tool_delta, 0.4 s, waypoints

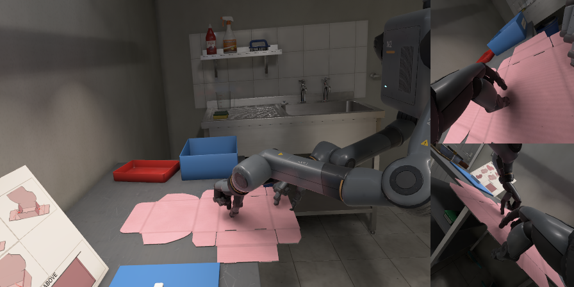R 182 462 1007, -44 88 -18, -81 -47 -36, 35, tips 17 11 124, 27 81 125, 6 44 75, -13 40 67. L 11 445 944, -13 96 23, 44 27 -86, 6, tips 17 -32 123, 25 -65 125, 6 -43 75, -13 -41 67. Base. Camera 469, -2 25 97, 100 7 0

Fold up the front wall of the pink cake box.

R489535488511499502492t499501500i500501500m500500501r500500501 L501509517498501499523t501524502i500500500m500500500r500500500 B500500500
